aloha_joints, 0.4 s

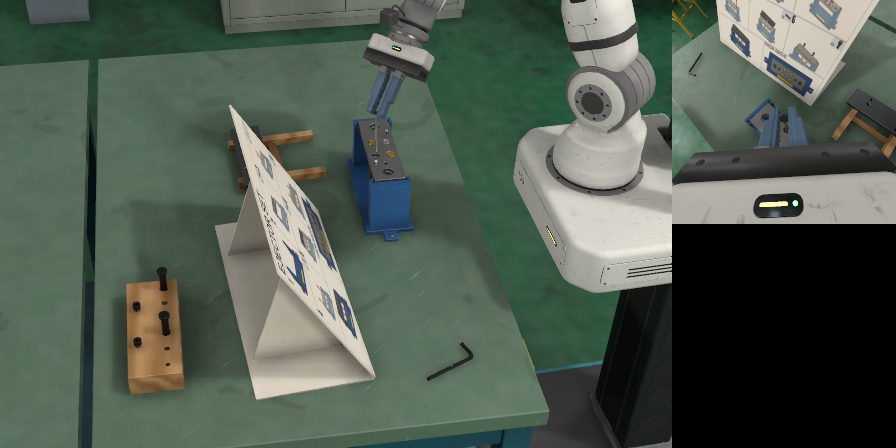R joints 50 21 134 61 52 33, 403 -173 1054, 48 50 -72, 72 -70 0, 11. Torso joints 601. Base. Camera 807 1393 2195, -16 -74 -66, -98 20 1
[0.881, 0.360, 2.339, 1.071, 0.907, 0.577, 0.10, 0.601, 0.000, 0.000, 0.000]

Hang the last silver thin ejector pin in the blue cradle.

[0.881, 0.385, 2.342, 1.090, 0.894, 0.545, 0.00, 0.601, 0.000, 0.000, 0.000]
